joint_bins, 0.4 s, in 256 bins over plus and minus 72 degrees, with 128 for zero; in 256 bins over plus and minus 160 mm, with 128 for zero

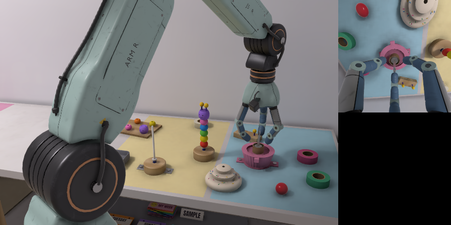R joints 17 19 98 4 52 -85, 458 -141 84, 1 0 -100, 41 91 0, 43, tips 0 -30 146, 26 15 147, -26 15 147. Torso joints 161. Base. Camera -338 -360 475, 79 49 -37, 51 -86 -4

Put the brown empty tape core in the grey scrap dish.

128 132 130 128 122 128 78 128 128 128 128 128 128 128 128 128 128 128 128 128
